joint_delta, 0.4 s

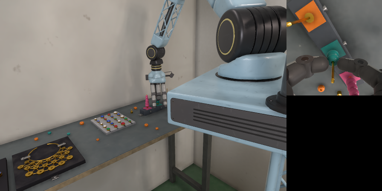R joints 47 48 21 111 -35 28 -133, 590 -306 70, 1 0 -100, -67 74 0, 13, tips 0 -21 158, 30 105 172, 0 15 160, -30 97 176. Torso joints 610. Base. Camera -55 582 457, 62 -72 -31, -77 -63 -7

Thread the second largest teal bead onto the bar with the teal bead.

R511480514504510517492507t500497500i500505496m500505500r500509495 B500500500
